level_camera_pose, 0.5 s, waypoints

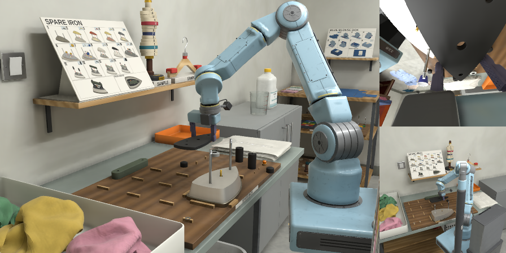R 75 326 1292, 8 99 13, -87 1 50, 64. Base. Camera 513, 0 22 98, 100 0 0
R519581573508599513413501550064 B500500500

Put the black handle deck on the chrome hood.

R531576565509599512414502550054
